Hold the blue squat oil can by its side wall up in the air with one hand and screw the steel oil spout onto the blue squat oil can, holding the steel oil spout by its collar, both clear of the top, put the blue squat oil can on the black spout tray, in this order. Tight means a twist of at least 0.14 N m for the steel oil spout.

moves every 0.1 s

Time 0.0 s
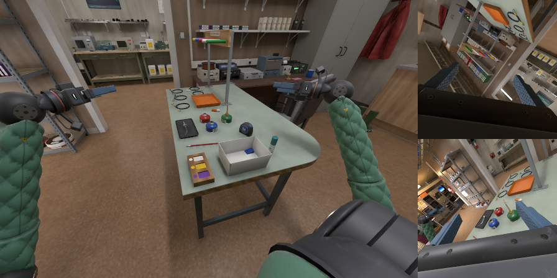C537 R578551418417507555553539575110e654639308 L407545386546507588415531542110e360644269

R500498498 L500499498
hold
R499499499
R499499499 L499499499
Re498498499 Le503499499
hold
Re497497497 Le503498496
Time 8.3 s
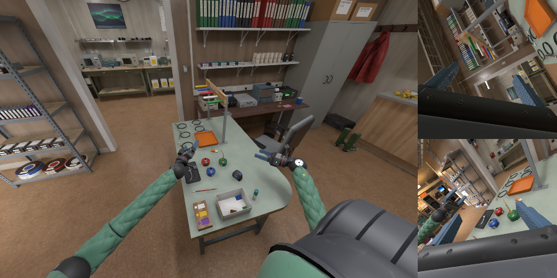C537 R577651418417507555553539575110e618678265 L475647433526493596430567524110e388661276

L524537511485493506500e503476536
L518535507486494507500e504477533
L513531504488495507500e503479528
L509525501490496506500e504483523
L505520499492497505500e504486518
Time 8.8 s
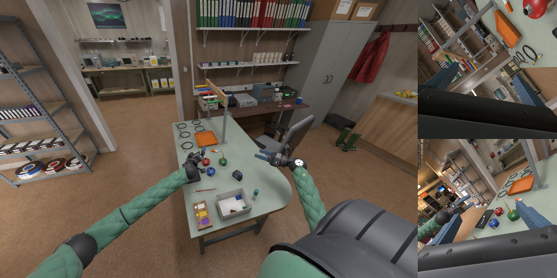C537 R577651417417507555553539575110e618678264 L483664437516516597421562502110e389651289

L502512499494498504500e504490513
L501505499e504494509
Le503497506
hold
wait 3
L499498498
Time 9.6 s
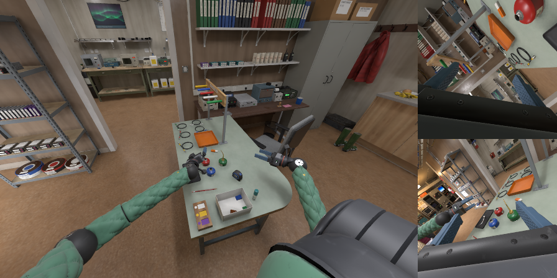C537 R577651417417507555553539575110e618678265 L484667437514521597420559499110e389648292

L499497497
hold
hold
R498498499 L499498498500499501500
R491498499500499497500 L498501498499499502500
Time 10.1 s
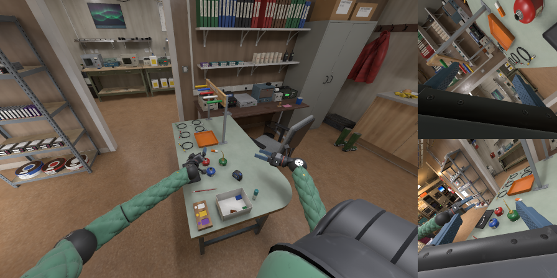C537 R577651417417507555553539575110e618678265 L484667436513521597419559499110e389648292

R480497501500498494500 L497506497497499503500
R465496503500497489500 L494512496494497506500
R454497504499497485500 L491516496493496508500
R450503505499496483500e515489529 L490517496492496509500
R450509505499496484500 L490519494492495509500
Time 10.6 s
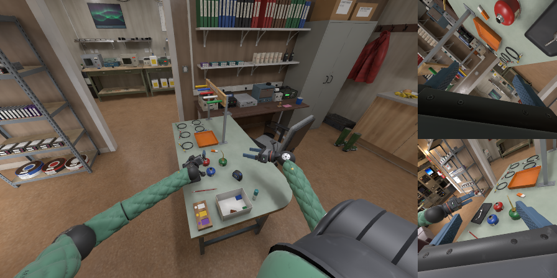C537 R558651420417525550556528578110e624674273 L480674435505532595413549489110e387645295

R451514504499496484500 L491518494492495510500
R452519504499496484500 L491519494491496510500
R455523504500496485500e495497533 L491517495491496509500
R456528504500496485500e489501532 L491518494491495509500
R458532503499497486500 L490518494492495509500
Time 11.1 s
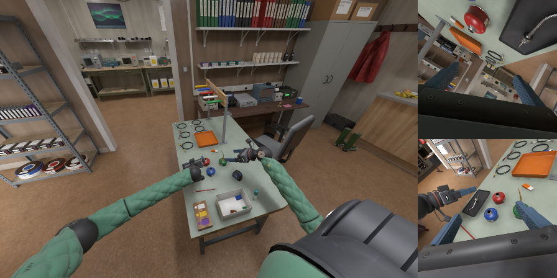C537 R533663423424548544556513582110e625672287 L476685432491546589408530475110e389642298

R461534503499497487500 L490517494492495510500
R464536503499497488500 L490517493491495510500
R468538503500497488500 L491517494491496509500
R475543504500498490500e478507515 L490518494492496509500
R483544504500499493500e479508509 L491517493492496509500
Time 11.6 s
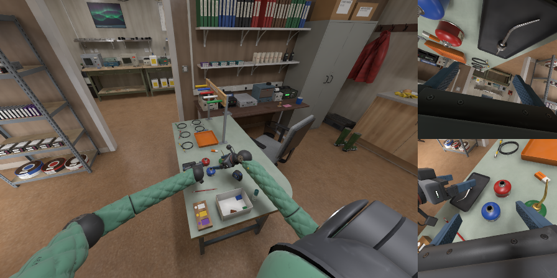C537 R516684425434564540553502584110e617673297 L471695430476555580407510465110e393641301

R489537502499499496500e484506506 L492513494493496507500
R495524501500499497500e490504506 L495507496496497505500
R498511500
L499500498
R500498499 L499498498499500500500
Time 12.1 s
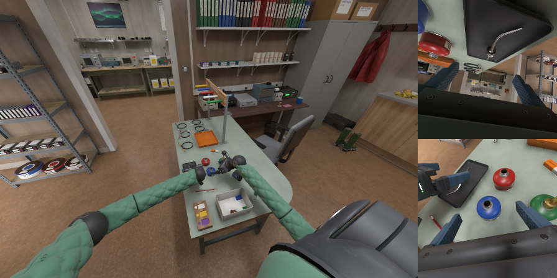C537 R513696426437567539552500585110e613675297 L469699428468558575408500460110e396640303

L500499498
hold
hold
hold
R499497498
R499496497
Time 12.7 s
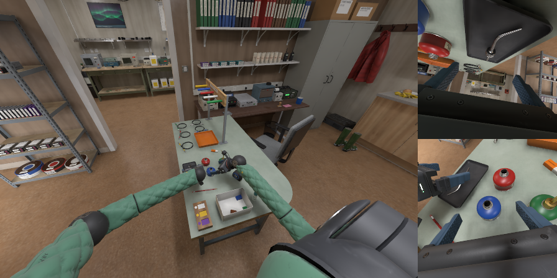C537 R513696426437567539553500585110e613675297 L469699428468559574408499460110e396640303

L499498499
hold
hold
hold
R498504501500500500478 L499503501501500500460
R495510503 L497508503501501500460
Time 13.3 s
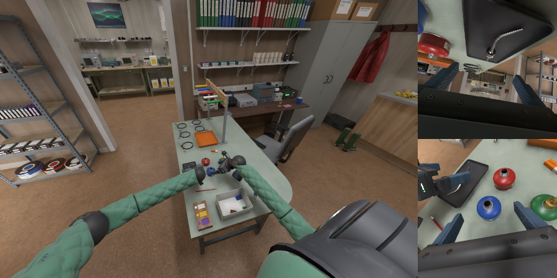C537 R512698427437567539553500585092e613675298 L469701429468558574408500461105e396641303

R490519505 L496516506500502499460
R487523506 L494520509500502499460
R488523506 L495519508501501499465
R490519506 L496515505501501500500
R491516504 L499511503
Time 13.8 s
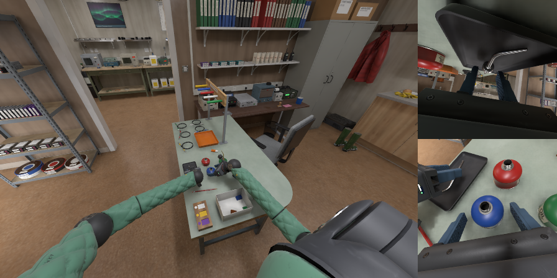C537 R507709430437567539552500585088e607678299 L466711433470558575407500463037e399643302

R491512504 L499507502
R494509503 L499505501
R495505501e488503505 L499503500
R498503499 L499501500
hold
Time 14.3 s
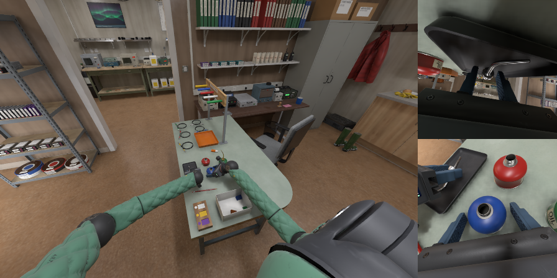C537 R505714432437567539552500585088e603679300 L466713434470558576407501463037e401643303

R500498499
R499498499500500500460 L500498498500500500478
R499498499500500500460
R500498499500500500460
R500498499500500500460
R500498498500500500490
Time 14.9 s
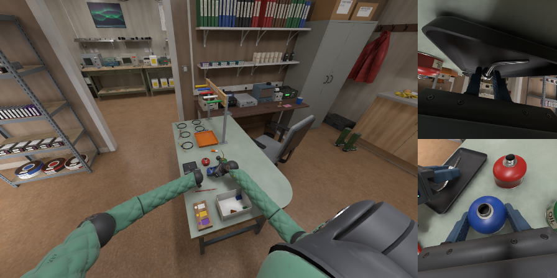C537 R504714432437567539552500585069e603679300 L466713434470558575407500463023e401643303

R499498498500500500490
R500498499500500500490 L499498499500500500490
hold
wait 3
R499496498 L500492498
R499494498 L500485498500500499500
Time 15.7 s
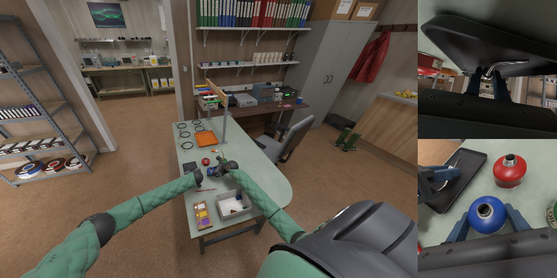C537 R504713432437567539552500585069e603679300 L466713434470558575407500463023e401643303

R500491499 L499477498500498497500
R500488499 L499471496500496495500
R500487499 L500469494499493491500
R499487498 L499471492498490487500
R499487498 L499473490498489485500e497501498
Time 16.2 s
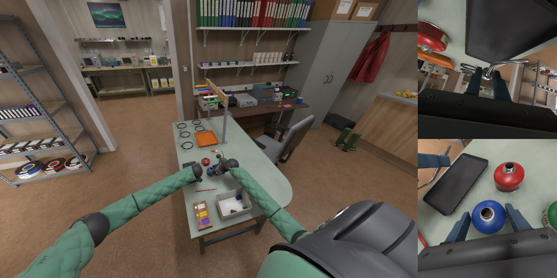C537 R504709432437567539552500585070e604678301 L466699432471564572412512454023e396642302

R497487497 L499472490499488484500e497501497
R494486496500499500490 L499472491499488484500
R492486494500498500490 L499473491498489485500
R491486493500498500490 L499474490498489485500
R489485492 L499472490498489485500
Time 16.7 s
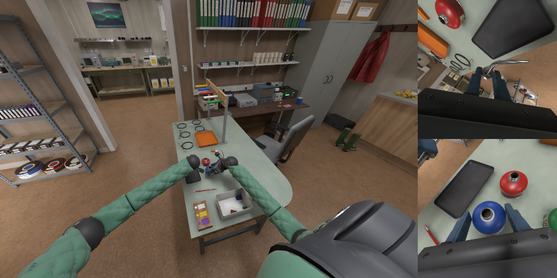C537 R502703430436567537551500586068e604678302 L466686428477573564430533437023e393644298

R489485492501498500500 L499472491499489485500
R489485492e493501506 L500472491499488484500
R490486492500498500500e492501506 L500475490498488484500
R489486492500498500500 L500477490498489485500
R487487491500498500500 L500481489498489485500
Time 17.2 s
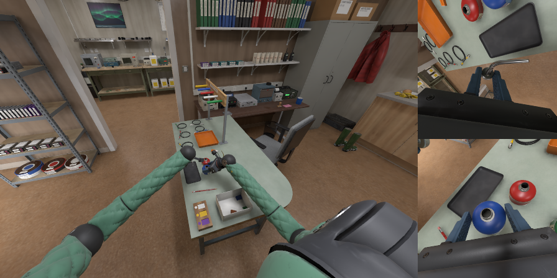C537 R496696426435567536548500588068e603678303 L466673423486581558457548423023e393647295

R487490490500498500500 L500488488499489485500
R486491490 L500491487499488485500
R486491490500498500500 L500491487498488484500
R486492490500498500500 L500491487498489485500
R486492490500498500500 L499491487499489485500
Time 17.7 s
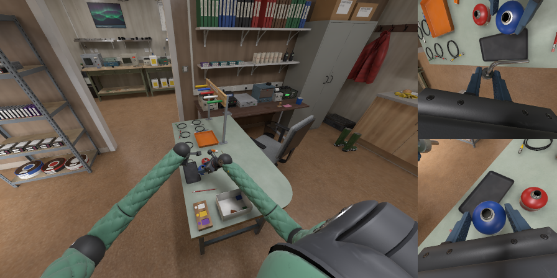C537 R489692422434567534545500589068e601679304 L466668417498585553489553416023e396655289

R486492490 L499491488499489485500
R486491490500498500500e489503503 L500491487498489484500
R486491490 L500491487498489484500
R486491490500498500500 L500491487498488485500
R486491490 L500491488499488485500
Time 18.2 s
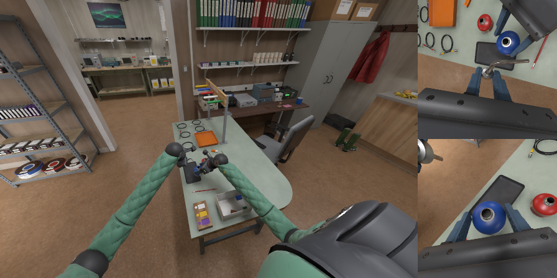C537 R482688417433567531542500591068e597680305 L466664411512585552522548415023e401663281

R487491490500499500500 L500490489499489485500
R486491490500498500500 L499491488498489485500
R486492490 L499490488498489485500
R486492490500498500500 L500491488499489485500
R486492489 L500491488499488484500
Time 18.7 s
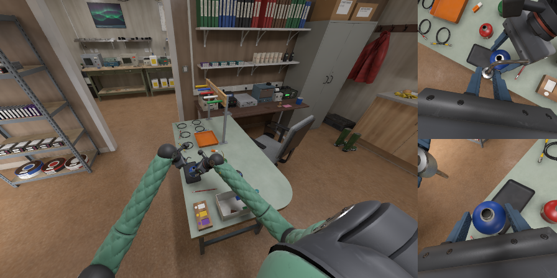C537 R475685412432567529540500592068e594681306 L466659405524581553551536422023e407671273

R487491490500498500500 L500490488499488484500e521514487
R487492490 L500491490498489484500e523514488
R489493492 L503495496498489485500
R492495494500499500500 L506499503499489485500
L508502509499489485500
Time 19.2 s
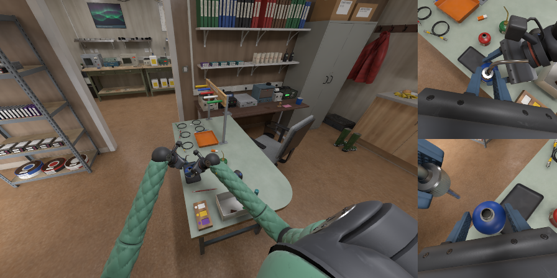C537 R469681409431567528538500593068e591681307 L467657403535574557574515434023e420678266

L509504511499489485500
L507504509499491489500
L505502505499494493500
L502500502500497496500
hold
